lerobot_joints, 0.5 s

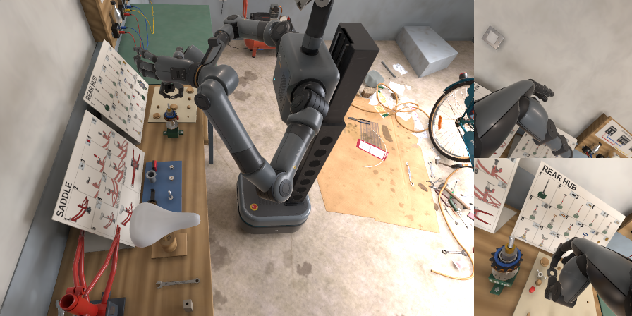R joints 56 58 -62 120 42 -78 87, 579 -96 936, -1 13 -99, 99 -16 -4, 7, tips 17 29 108, 25 61 109, 6 44 65, -13 41 58. L joints 32 58 15 115 -105 57 -96, 548 169 1322, 39 -91 -16, -92 -38 -8, 96, tips 17 13 122, 29 -106 123, 6 -107 125, -18 -107 121. Torso joints 620. Base. Camera 404 876 1754, -9 -60 -79, -100 6 7
{"right_j1.pos": 56.1, "right_j2.pos": 58.3, "right_j3.pos": -62.2, "right_j4.pos": 120.4, "right_j5.pos": 41.6, "right_j6.pos": -77.8, "right_j7.pos": 86.7, "right_grip.pos": 7, "right_thumb_x.pos": 17.3, "right_thumb_y.pos": 29.2, "right_thumb_z.pos": 107.7, "right_index_x.pos": 25.3, "right_index_y.pos": 61.3, "right_index_z.pos": 109.0, "right_middle_x.pos": 5.6, "right_middle_y.pos": 44.0, "right_middle_z.pos": 65.2, "right_ring_x.pos": -13.4, "right_ring_y.pos": 41.5, "right_ring_z.pos": 58.4, "left_j1.pos": 31.6, "left_j2.pos": 58.5, "left_j3.pos": 14.8, "left_j4.pos": 114.7, "left_j5.pos": -104.8, "left_j6.pos": 56.7, "left_j7.pos": -95.9, "left_grip.pos": 100, "left_thumb_x.pos": 16.8, "left_thumb_y.pos": 12.6, "left_thumb_z.pos": 122.0, "left_index_x.pos": 29.1, "left_index_y.pos": -106.0, "left_index_z.pos": 123.5, "left_middle_x.pos": 5.6, "left_middle_y.pos": -106.9, "left_middle_z.pos": 124.6, "left_ring_x.pos": -18.0, "left_ring_y.pos": -107.0, "left_ring_z.pos": 121.0, "t1.pos": 619.9, "forward.pos": 0.0, "left.pos": 0.0, "turn_left.pos": 0.0}

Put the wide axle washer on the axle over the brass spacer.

{"right_j1.pos": 66.2, "right_j2.pos": 48.0, "right_j3.pos": -62.1, "right_j4.pos": 115.4, "right_j5.pos": 46.7, "right_j6.pos": -84.7, "right_j7.pos": 86.5, "right_grip.pos": 0, "right_thumb_x.pos": 18.4, "right_thumb_y.pos": 33.0, "right_thumb_z.pos": 106.5, "right_index_x.pos": 25.3, "right_index_y.pos": 57.7, "right_index_z.pos": 107.4, "right_middle_x.pos": 5.6, "right_middle_y.pos": 44.0, "right_middle_z.pos": 65.1, "right_ring_x.pos": -13.2, "right_ring_y.pos": 41.5, "right_ring_z.pos": 58.4, "left_j1.pos": 31.6, "left_j2.pos": 58.5, "left_j3.pos": 14.7, "left_j4.pos": 114.7, "left_j5.pos": -104.8, "left_j6.pos": 56.7, "left_j7.pos": -95.9, "left_grip.pos": 100, "left_thumb_x.pos": 16.8, "left_thumb_y.pos": 12.6, "left_thumb_z.pos": 122.0, "left_index_x.pos": 29.1, "left_index_y.pos": -105.9, "left_index_z.pos": 123.5, "left_middle_x.pos": 5.6, "left_middle_y.pos": -106.9, "left_middle_z.pos": 124.6, "left_ring_x.pos": -18.0, "left_ring_y.pos": -107.0, "left_ring_z.pos": 121.0, "t1.pos": 620.2, "forward.pos": 0.0, "left.pos": 0.0, "turn_left.pos": 0.0}
